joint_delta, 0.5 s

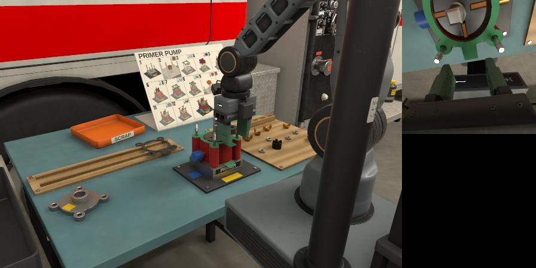R joints -16 -4 141 0 43 10, 323 76 131, 0 0 -100, 11 -99 0, 52. Torso joints 509. Base. Camera -316 539 466, 80 -46 -39, -49 -87 1

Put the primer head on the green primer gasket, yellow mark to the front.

R338595358501548710500 B500500500
